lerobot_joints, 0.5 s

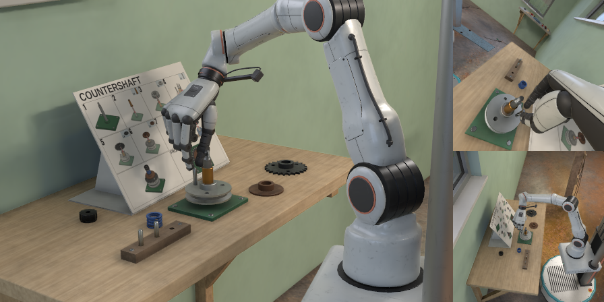R joints 37 21 91 7 100 -148, 538 -190 108, 2 4 -100, 33 94 5, 3, tips 21 49 176, 23 83 178, 9 64 89, -15 61 80, -32 59 72. Torso joints 392. Base. Camera -124 1343 652, 34 -89 -30, -94 -35 -2
{"j1.pos": 36.7, "j2.pos": 20.8, "j3.pos": 91.1, "j4.pos": 7.1, "j5.pos": 100.4, "j6.pos": -148.5, "grip.pos": 2, "thumb_x.pos": 21.1, "thumb_y.pos": 49.0, "thumb_z.pos": 176.2, "index_x.pos": 22.9, "index_y.pos": 82.8, "index_z.pos": 178.3, "middle_x.pos": 9.4, "middle_y.pos": 63.5, "middle_z.pos": 89.2, "ring_x.pos": -14.7, "ring_y.pos": 60.8, "ring_z.pos": 79.8, "little_x.pos": -31.5, "little_y.pos": 59.2, "little_z.pos": 72.4, "t1.pos": 392.1, "forward.pos": 0.0, "left.pos": 0.0, "turn_left.pos": 0.0}

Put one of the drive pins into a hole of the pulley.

{"j1.pos": 39.7, "j2.pos": 22.4, "j3.pos": 88.8, "j4.pos": 4.8, "j5.pos": 103.4, "j6.pos": -151.6, "grip.pos": 19, "thumb_x.pos": 21.1, "thumb_y.pos": 34.2, "thumb_z.pos": 176.2, "index_x.pos": 20.9, "index_y.pos": 98.8, "index_z.pos": 177.3, "middle_x.pos": 8.5, "middle_y.pos": 61.6, "middle_z.pos": 103.5, "ring_x.pos": -13.5, "ring_y.pos": 55.2, "ring_z.pos": 91.0, "little_x.pos": -30.2, "little_y.pos": 55.8, "little_z.pos": 83.8, "t1.pos": 392.1, "forward.pos": 0.0, "left.pos": 0.0, "turn_left.pos": 0.0}
